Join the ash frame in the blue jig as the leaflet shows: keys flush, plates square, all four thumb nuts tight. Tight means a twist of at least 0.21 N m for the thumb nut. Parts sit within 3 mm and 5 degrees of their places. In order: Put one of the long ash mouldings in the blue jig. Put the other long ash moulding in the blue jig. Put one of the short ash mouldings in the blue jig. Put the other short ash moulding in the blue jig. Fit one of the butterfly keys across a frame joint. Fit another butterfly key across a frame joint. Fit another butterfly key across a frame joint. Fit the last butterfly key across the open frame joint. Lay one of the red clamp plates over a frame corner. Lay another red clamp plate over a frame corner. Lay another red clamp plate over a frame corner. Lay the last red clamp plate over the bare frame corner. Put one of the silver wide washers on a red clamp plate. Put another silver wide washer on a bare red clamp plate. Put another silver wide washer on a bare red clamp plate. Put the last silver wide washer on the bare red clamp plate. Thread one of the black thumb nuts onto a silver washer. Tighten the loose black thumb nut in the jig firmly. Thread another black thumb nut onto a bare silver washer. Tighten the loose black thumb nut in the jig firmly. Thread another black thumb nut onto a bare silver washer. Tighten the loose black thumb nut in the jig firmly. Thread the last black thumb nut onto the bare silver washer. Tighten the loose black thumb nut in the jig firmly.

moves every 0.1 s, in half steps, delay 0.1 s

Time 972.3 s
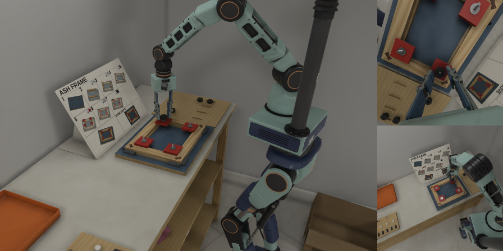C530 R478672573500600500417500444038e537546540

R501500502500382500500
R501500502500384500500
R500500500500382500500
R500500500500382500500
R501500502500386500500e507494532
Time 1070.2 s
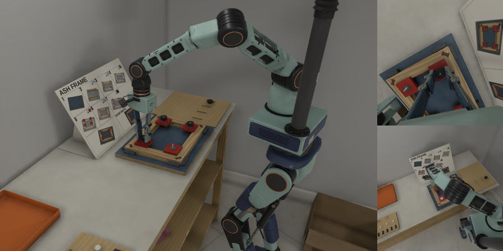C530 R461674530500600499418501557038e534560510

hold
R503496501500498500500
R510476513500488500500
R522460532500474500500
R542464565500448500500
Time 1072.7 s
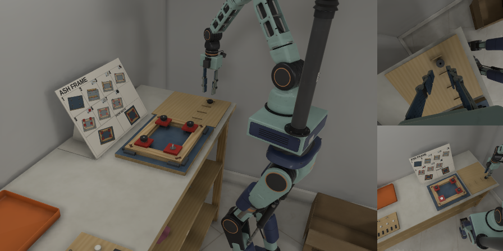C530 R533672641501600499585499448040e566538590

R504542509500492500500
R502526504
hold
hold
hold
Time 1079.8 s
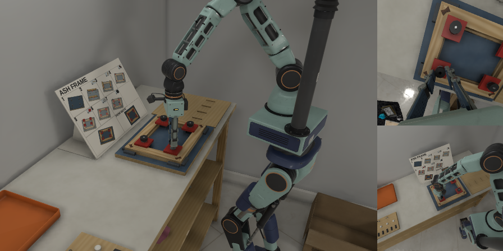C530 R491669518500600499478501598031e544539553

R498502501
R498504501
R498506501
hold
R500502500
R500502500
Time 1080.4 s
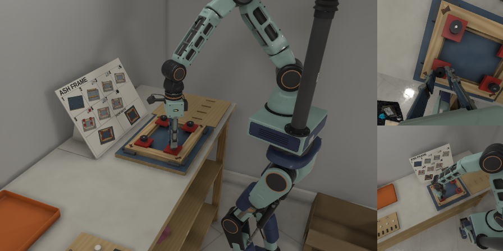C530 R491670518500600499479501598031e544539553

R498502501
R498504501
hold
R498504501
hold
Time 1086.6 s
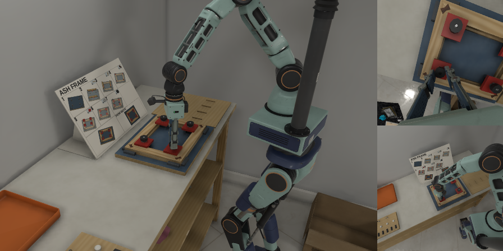C530 R491672518500600499479501598030e543540553

hold
R502504504
R502504506
R503504507
hold
R505504511
R505504513
hold
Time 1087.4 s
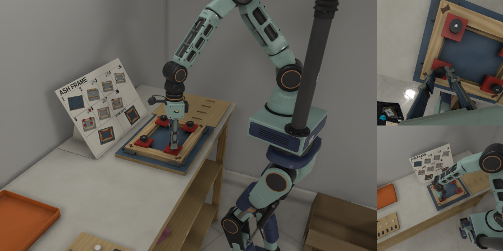C530 R491672518499600498479502598030e544540554

R503506507
R502506506502500499500
R502506504
R501504502
R500502500
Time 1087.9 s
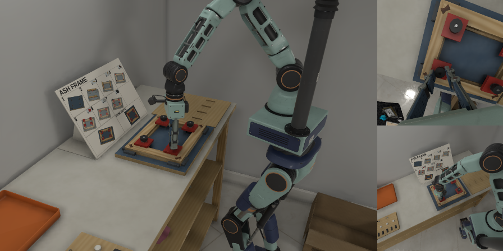C530 R491672518499600498479502598030e544540554

R502500499
R501500497
R501502497
R501504497
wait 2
R502504499
R504504498
R506504498
R507504497
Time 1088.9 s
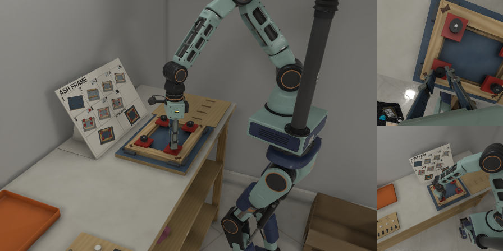C530 R491672518499600498480502598030e544540553

R510504498
R512504497
hold
R509504496
R506506498500500500500
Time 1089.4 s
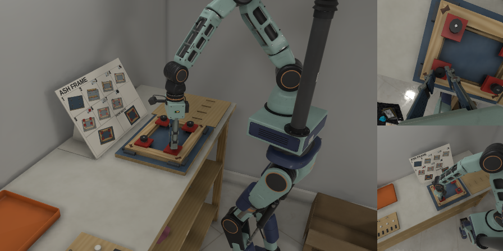C530 R491672518498600498480501598030e544539553

R504506498
R502504499
R500502500
R500500500499502498500
hold
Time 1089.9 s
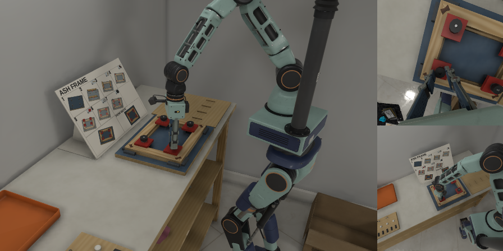C530 R491672518498600498480502598030e544539553

R498502501
R498504501500500500500
hold
hold
R499504498
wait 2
R500504496
R501504493
R499504492
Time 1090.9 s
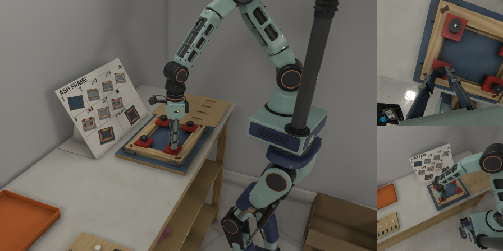C530 R491672518498600498481501598030e544539553

R500504489
R498502486
hold
R499504487
R499504492
R500502496
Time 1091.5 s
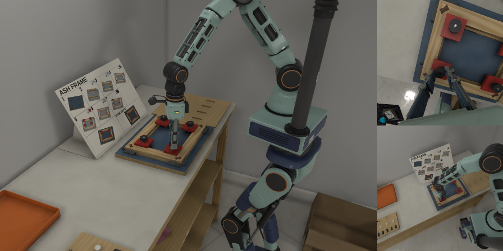C530 R491672518498600499481500598030e544539553

R499502498
R500504500498502501500
R501504502
R499504503
hold
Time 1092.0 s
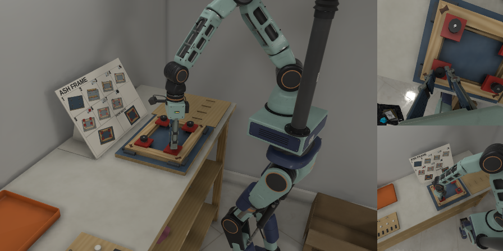C530 R491672518498600499481501598030e544539553

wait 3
R498504501
R496504502
R494504500
R492504501
R490504502
R487502501
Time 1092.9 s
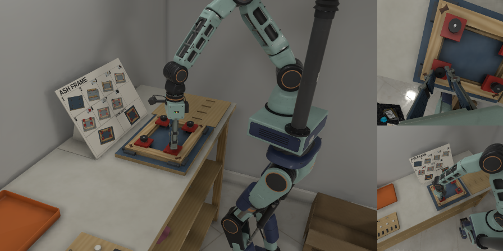C530 R491672518499600499482501598030e543540553

hold
R489498500
R494496500
R496496500
R497498499
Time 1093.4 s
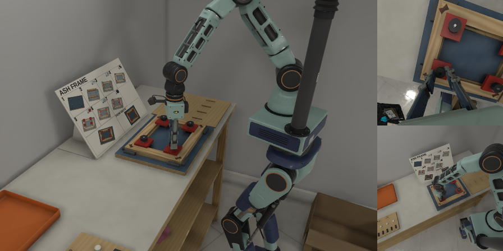C530 R491672518499600499482501598030e544540553

R497500499498502501500
R497502499
R497504499
R497506499
hold
R500504500
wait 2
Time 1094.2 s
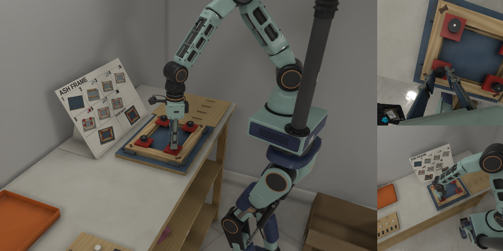C530 R491672518499600498482502598030e544539553

hold
hold
R497504503
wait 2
R496504506
R496504510
hold
R495504513
R496504510
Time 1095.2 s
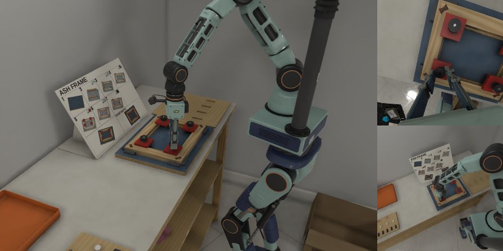C530 R491672518499600497482502598030e544540554

R497504508
R500504504
R501504502
R500504500
R502504499
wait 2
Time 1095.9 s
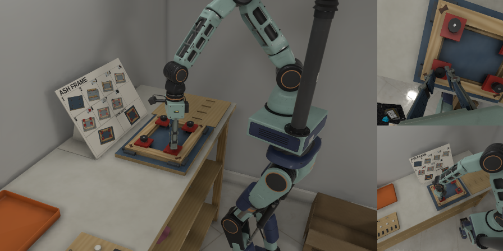C530 R491672518498600498483502598030e544539554

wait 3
R503504501
R505504502
hold
R508504503
R510504504
R511506506
R513506505
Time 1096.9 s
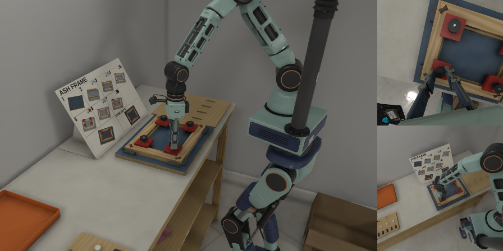C530 R491672518497600497482502598030e545539554

R513504505
R510500504
R508498503
R505500502
R505502502501502497500
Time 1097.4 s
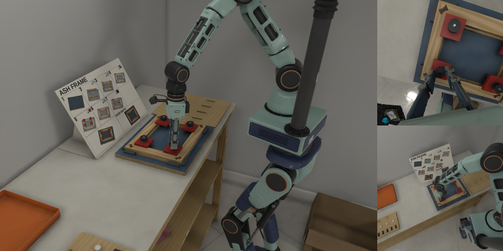C530 R491672518497600497483502598030e544539554

R505504502
R505506502
R505508502
hold
hold
R500500500500500500500
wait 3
R503504501499548498504
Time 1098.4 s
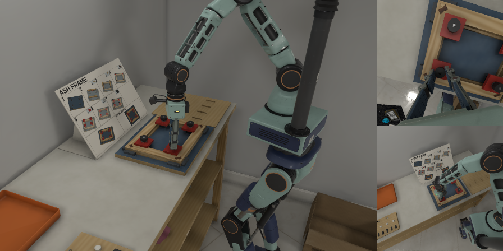C530 R491672518498600498483502599030e544539554

R504508500498596496500
R504508500498612496500
R503506501498614496500
R501504502497614499500
R501504502497614499500e509494459
